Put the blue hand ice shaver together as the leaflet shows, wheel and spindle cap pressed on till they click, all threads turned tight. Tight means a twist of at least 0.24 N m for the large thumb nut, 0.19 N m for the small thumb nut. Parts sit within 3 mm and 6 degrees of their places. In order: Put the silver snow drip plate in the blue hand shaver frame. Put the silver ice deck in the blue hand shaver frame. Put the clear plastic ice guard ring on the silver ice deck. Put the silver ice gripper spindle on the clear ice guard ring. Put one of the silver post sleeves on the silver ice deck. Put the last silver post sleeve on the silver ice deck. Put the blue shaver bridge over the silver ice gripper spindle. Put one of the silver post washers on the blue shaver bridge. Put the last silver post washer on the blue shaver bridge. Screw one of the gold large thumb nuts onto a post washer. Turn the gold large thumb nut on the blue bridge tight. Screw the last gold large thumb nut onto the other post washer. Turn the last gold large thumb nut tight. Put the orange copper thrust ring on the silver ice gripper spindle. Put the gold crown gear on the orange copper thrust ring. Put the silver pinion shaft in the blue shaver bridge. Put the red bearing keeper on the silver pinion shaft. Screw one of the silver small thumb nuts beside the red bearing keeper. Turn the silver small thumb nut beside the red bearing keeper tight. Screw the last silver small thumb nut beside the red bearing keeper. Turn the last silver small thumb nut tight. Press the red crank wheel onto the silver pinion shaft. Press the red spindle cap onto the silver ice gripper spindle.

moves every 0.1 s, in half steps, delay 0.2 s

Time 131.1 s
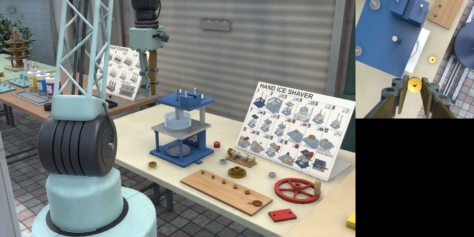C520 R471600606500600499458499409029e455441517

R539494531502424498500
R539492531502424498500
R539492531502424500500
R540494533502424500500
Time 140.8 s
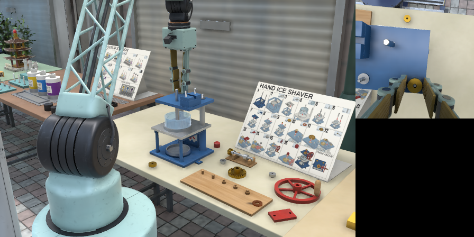C520 R500605631499600500426499567039e471455538

R500500500500416498500
R500500500500418500500
R502498500500418500500
R500500500500418500500
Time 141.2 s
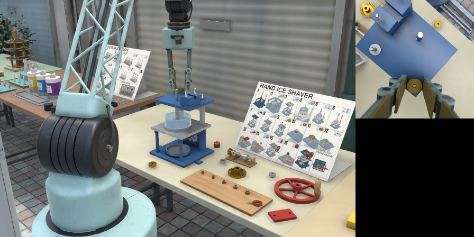C520 R500605631500600500400500503039e471455538

R500500500500418500500
R502500502500418500500
R500500502500418500500
R500498500500418500500
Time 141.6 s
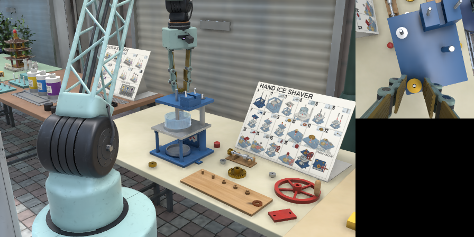C520 R501605631500600500413500451039e471455538

R500500500500416500500
R500498500500416500500
R500500502500418500500
R500500500500418500500
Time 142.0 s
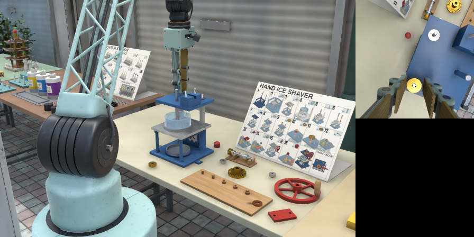C520 R501605631500600500458500409039e471455538

R500500500500418500500
R498498500502418500500
R498498502502418500500
R500500500500418500500
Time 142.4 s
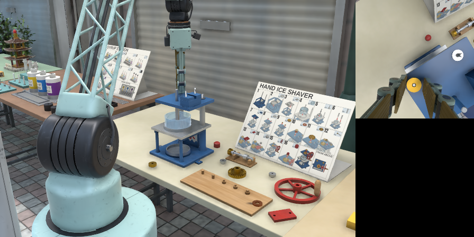C520 R501605632500600500518500402039e471455538

R500502500500418500500
R500500500500418500500
R500498500500432500482
R500500500500464500500
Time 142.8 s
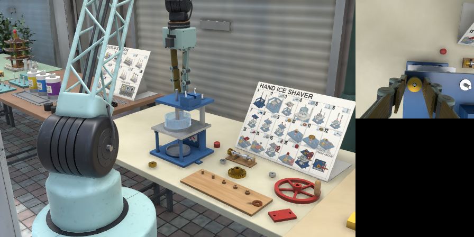C520 R500605632500600500572500430039e470455538

hold
hold
hold
hold
